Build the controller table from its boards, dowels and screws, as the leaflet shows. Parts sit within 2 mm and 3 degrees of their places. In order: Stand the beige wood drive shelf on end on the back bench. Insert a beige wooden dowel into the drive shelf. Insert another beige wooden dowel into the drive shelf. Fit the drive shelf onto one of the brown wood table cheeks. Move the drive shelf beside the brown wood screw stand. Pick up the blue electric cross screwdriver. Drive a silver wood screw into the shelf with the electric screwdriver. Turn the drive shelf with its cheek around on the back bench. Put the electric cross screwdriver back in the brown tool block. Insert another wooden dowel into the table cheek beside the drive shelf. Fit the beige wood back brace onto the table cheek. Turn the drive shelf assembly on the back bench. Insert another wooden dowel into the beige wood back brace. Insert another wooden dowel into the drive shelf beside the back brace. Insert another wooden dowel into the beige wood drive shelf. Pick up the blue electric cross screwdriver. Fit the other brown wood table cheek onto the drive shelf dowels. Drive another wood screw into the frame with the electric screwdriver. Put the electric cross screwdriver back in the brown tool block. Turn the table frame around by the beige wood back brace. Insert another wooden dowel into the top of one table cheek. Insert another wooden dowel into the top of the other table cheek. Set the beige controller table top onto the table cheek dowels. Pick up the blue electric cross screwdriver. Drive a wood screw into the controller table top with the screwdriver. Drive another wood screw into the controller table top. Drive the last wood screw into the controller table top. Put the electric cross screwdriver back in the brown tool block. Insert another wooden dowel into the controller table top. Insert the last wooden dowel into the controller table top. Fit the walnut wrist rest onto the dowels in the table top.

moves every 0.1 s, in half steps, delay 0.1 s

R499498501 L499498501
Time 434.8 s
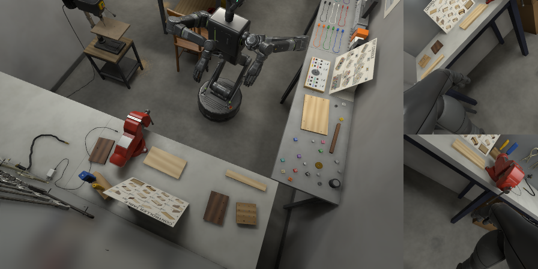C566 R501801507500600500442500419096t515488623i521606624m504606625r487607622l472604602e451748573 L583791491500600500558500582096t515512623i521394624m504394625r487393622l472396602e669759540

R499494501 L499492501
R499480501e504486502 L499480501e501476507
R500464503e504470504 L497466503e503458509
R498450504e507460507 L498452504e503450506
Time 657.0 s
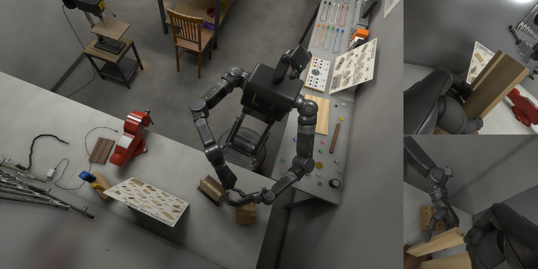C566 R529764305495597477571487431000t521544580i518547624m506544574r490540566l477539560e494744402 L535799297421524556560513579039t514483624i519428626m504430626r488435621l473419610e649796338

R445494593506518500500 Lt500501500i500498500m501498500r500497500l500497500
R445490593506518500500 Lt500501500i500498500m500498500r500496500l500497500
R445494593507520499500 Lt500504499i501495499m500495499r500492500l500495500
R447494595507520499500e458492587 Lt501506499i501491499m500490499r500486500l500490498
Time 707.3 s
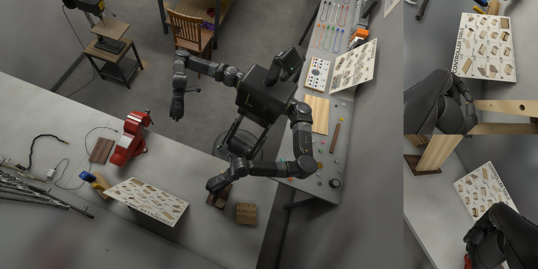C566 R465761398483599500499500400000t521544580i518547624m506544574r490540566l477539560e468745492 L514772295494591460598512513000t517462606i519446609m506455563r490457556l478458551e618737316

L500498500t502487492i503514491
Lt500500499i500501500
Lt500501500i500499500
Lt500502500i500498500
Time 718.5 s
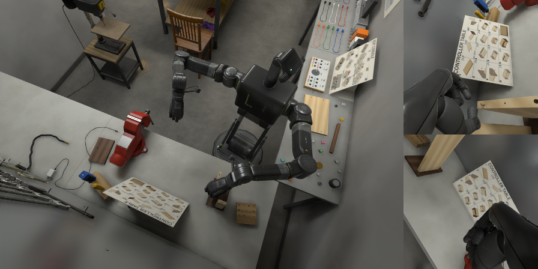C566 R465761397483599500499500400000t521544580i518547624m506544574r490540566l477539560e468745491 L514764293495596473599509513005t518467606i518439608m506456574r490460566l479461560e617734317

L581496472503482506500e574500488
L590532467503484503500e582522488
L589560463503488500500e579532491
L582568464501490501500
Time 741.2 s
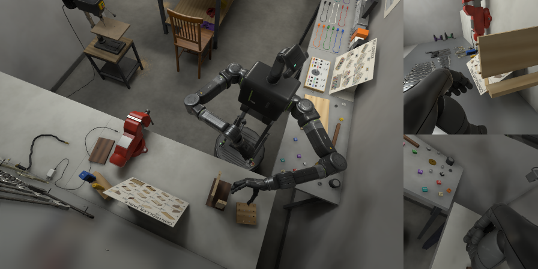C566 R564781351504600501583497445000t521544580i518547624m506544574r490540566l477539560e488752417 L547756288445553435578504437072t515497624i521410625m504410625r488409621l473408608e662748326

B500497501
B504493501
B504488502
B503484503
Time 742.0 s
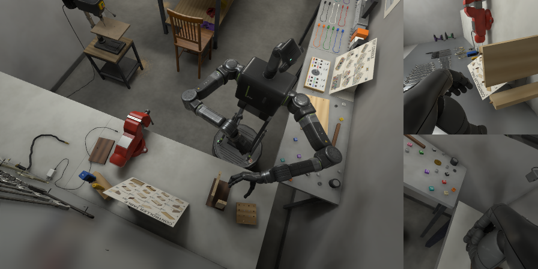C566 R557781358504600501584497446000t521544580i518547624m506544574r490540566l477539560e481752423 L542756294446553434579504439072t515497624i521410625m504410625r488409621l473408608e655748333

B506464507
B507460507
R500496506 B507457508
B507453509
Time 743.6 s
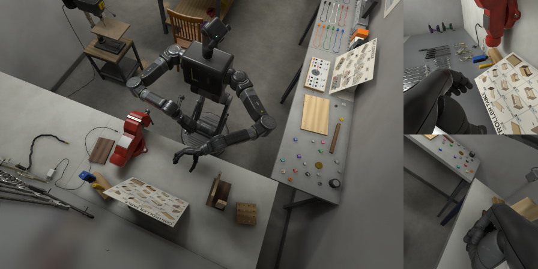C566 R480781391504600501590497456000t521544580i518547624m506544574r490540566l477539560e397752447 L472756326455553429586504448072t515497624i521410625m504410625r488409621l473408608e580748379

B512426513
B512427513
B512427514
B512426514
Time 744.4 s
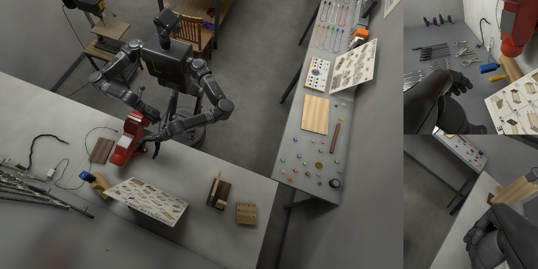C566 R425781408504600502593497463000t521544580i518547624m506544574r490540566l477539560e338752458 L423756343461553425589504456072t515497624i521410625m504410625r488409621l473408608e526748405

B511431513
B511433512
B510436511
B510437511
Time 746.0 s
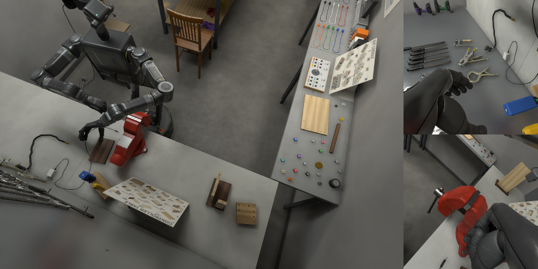C566 R343781426504600502597497475000t521544580i518547624m506544574r490540566l477539560e252752464 L349756361470554421594504466072t515497624i521410625m504410625r488409621l473408608e445748434

B503482503
B503486503
B501490502
hold
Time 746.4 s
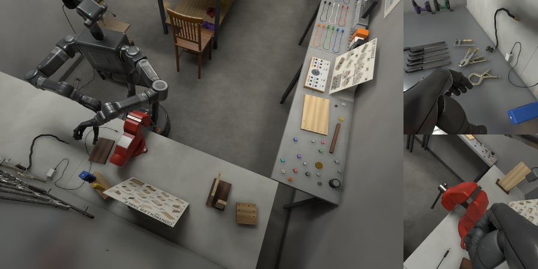C566 R336781427504600502597497476000t521544580i518547624m506544574r490540566l477539560e244752464 L342756362471553421595504468072t515497624i521410625m504410625r488409621l473408608e437748437

B503499500
B513500500
B526500500
B534500500
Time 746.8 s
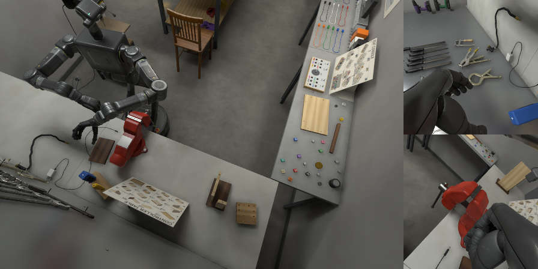C566 R335781426504600502597497476000t521544580i518547624m506544574r490540566l477539560e242752463 L341755362471553420595504468072t515497624i521410625m504410625r488409621l473408608e436748435

B532500500
B523500500
hold
hold
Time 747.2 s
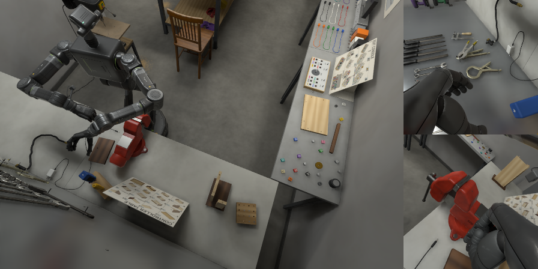C566 R330782410504600503597497476000t521544580i518547624m506544574r490540566l477539560e239752450 L336758345471554421595504468072t515497624i521410625m504410625r488409621l473408608e432748422

hold
hold
hold
hold
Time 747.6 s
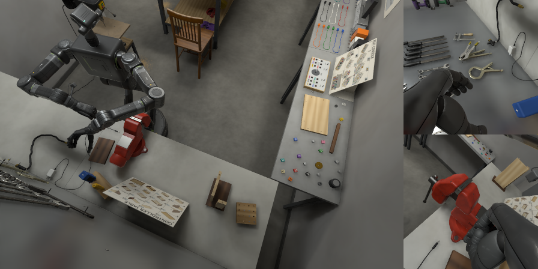C566 R332780415504600501597497476000t521544580i518547624m506544574r490540566l477539560e239752450 L338755350471553420595504468072t515497624i521410625m504410625r488409621l473408608e433748423

hold
hold
hold
hold
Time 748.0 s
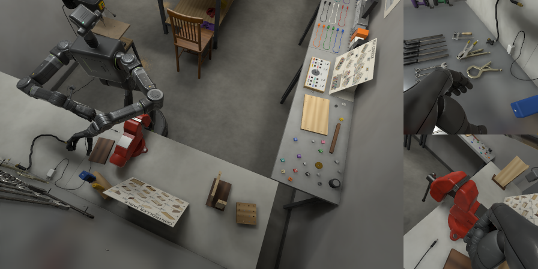C566 R331782412504600503597497476000t521544580i518547624m506544574r490540566l477539560e239752450 L337757347471554421595504468072t515497624i521410625m504410625r488409621l473408608e432748422

R495514491 L496510496500498500500
R489536471 L493530484
R483560453503500500500 L489554474
R480572441 L488570470501498501500
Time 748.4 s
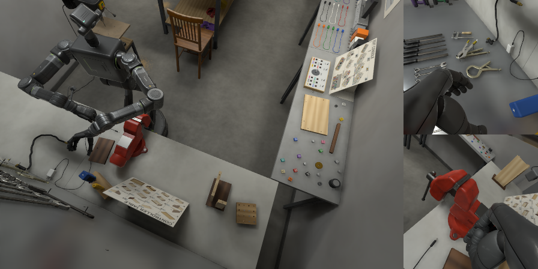C566 R331785410504600502597497476000t521544580i518547624m506544574r490540566l477539560e239754450 L337759346471554421595504468072t515497624i521410625m504410625r488409621l473408608e431749422

R479582434 L488582467
R478584433 L488584467500500500500
R475584430 L487580466e469536488
R476584431 L484570466
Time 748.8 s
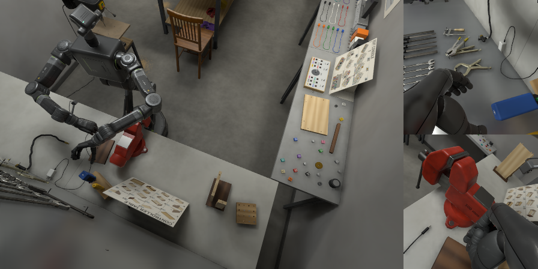C566 R327801396504600504597497476000t521544580i518547624m506544574r490540566l477539560e244764449 L335776339472554421595505469072t515497624i521410625m504410625r488409621l473408608e427758420

R479584440 L488550473
R480584450e540532493 L492536483
R485566467497500500500 L496514493
R492546483
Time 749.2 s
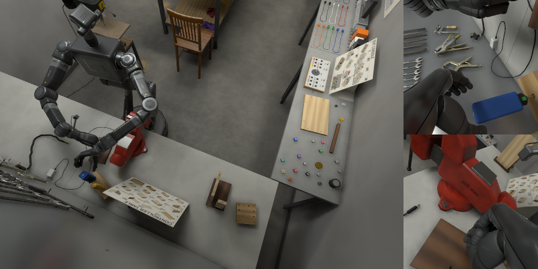C566 R322820383504600504597497476000t521544580i518547624m506544574r490540566l477539560e252771447 L333788332471554421595505469072t515497624i521410625m504410625r488409621l473408608e421763418

R499520496
R499508501497500500500 L498496504
L499498501501500499500
hold
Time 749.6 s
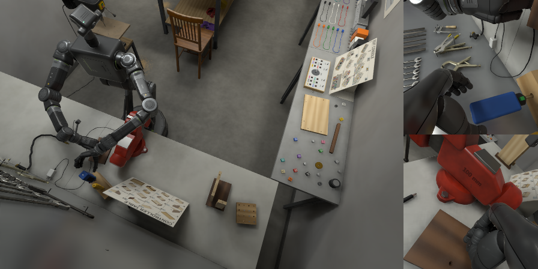C566 R322826380504600503597497476000t521544580i518547624m506544574r490540566l477539560e255774447 L333788332471554421595505469072t515497624i521410625m504410625r488409621l473408608e421764418

L497496503
hold
hold
R500494503
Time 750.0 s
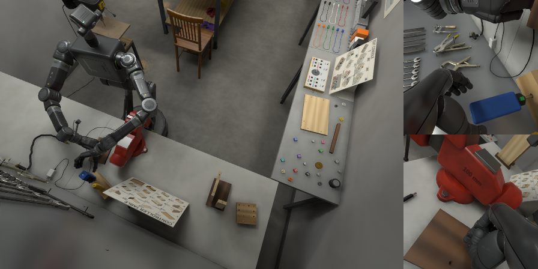C566 R322827380504600502597497476000t521544580i518547624m506544574r490540566l477539560e254774447 L332789332472555421595505469072t515497624i521410625m504410625r488409621l473408608e420764417

hold
hold
hold
Ri500502501
Rt499500510i498514504m500501505r500500501
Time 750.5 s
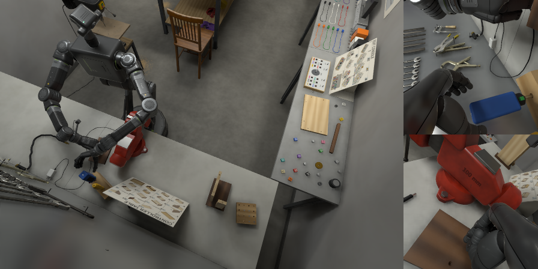C566 R322826380504600502597497476000t521544580i518547624m506544574r490540566l477539560e255774447 L332789332472555421595505469072t515497624i521410625m504410625r488409621l473408608e421764417

Rt496487532i498541503m499512524r500502515l501499506
Rt496460540i501565491m498546539r498525542l499506528
Rt496431521i505564480m498576528r497562545l495540544
Rt496435497i505538482m499572506r496586518l490579522
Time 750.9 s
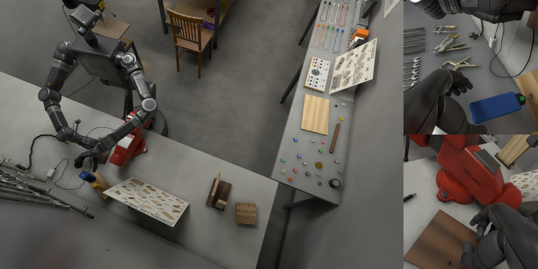C566 R322826380504600502597497476052t517520619i517601624m504572611r488551599l476540581e255774447 L332789332472555421595505469072t515497624i521410625m504410625r488409621l473408608e421764417

Rt498459485i503518488r500565495l494575494
Rt500484489r501530489
Rr501509495l501511490
Rt500498497l499505494 L499498501
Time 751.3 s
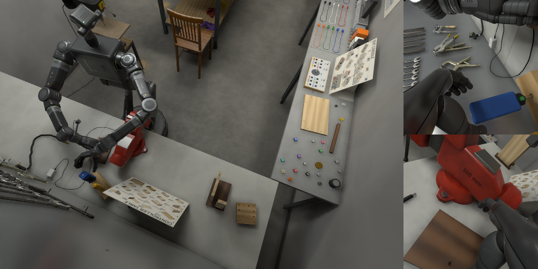C566 R322826380504600502597497476096t515465608i521629608m504630608r487629605l470621588e255774447 L332789332472555421595505469072t515497624i521410625m504410625r488409621l473408608e421764417

Rr500501499 L493504493499498499500
L488514481500494500500
L484524466
L480530456
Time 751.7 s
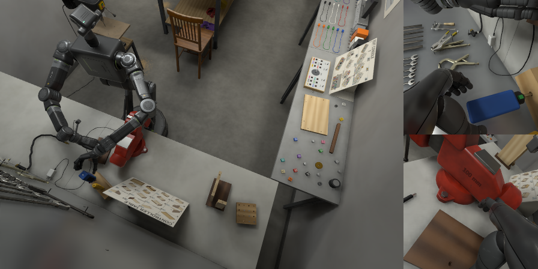C566 R322826380504600502597497476096t515464606i521629607m504630608r487631604l469625584e255774447 L331791329474555421596505471072t515497624i521410625m504410625r488409621l473408608e418764417

L480532453499500499500
L484530457
L488520467
L489514477
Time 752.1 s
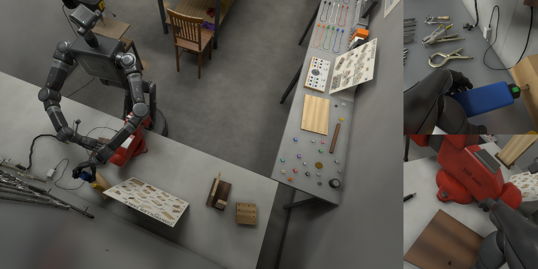C566 R322826380504600502597497476096t515464606i521629607m504630608r487631604l469625583e255774447 L328798318474555421596504471072t515497624i521410625m504410625r488409621l473408608e406769413

L492510486
L493508490
L497504494
hold
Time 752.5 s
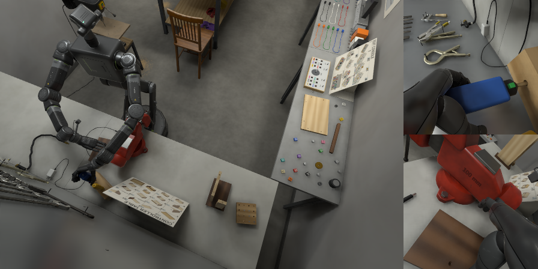C566 R322826380504600502597497476096t515464606i521629607m504630608r487631604l469625583e254774447 L326800315474555421596504471072t515497624i521410625m504410625r488409621l473408608e398770412

hold
L498496504t500496500i500502500m500503500r500503500l500506501
Lt500494500i500505500m500505500r500505500l500508501
Lt500494500m500505500r500505500l500507501
Lt500495500i500505500m500505500r500505500l500506500
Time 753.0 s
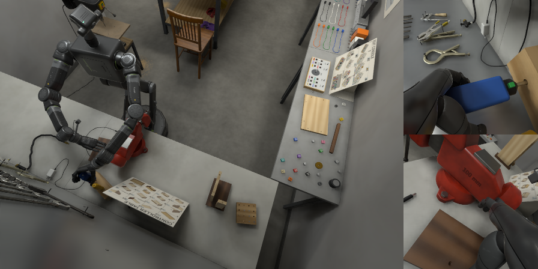C566 R322826380504600502597497476096t515464606i521629607m504630608r487631604l469625583e255774447 L327801314474555420596504471066t515493624i521412625m504412625r488411621l473413609e397770412

Lt500495500i500505500m500505500r500505500l500505500
Lt500495500i500505500m500505500r500505500l500505500
Lt500496500i500505500m500505500r499505500l500505500
Lt500496500i500505500m500505500r499505500l500505500
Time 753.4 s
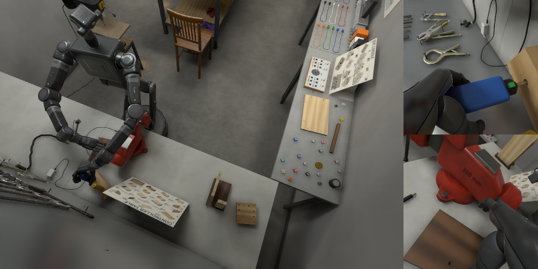C566 R322826380504600502597497476096t515464606i521629607m504630608r487631604l469625583e255774447 L327800314474555420596504471053t515487624i521419625m504419625r488418621l473420609e397770412

Lt500496500i500505500m500505500r500505500l500505500
Lt500496500i500505500m500505500r500505500l500505500
Lt500496500i500505500m500505500r500505500l500505500
Lt500496500i500505500m500505500r500505500l500505500
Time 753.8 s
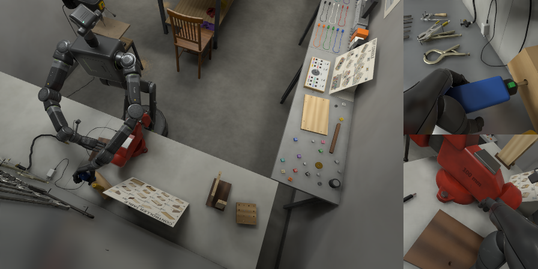C566 R322826380504600502597497476096t515464606i521629607m504630608r487631604l469625583e255774447 L327800314474555420596504471042t515482624i521425626m504425625r487424621l473427609e397770412

Lt500496500i500505500m500505500r500505500l500505500
Lt500496500i500505500m500505500r500505500l500505500
Lt500496500i500505500m500505500r500505500l500505500
Lt500496500i500506500m500505500r500505500l500505500
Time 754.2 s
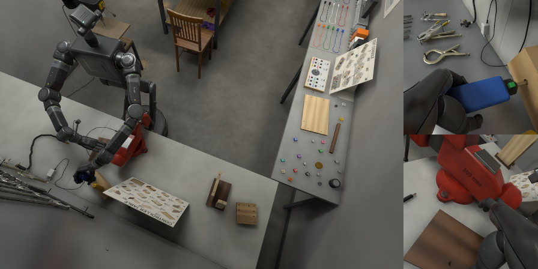C566 R322826380504600502597497476096t515464606i521629607m504630608r487631604l469625583e255774447 L327800314474555420596504471031t515478624i521431626m504431625r487430621l472434609e397770412

Lt500496500i500500499m500505500r500505500l500505500
Lt500501500i500498500m500505500r500505500l500505500
Li500498500m500505500r500505500l500505500
Lm500505500r500505500l500505500
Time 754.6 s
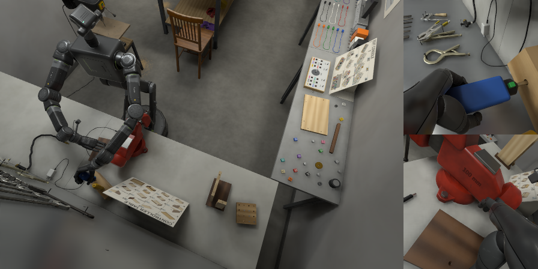C566 R322826380504600502597497476096t515464606i521629607m504630608r487631604l469625583e255774447 L327800314474555420596504471024t516474624i521433625m504438625r487437621l472440609e397770412

Lm500505500r500505500l500505500
Lm500505500r500505500
Lm500505500r500505500
Lm500505500r500505500
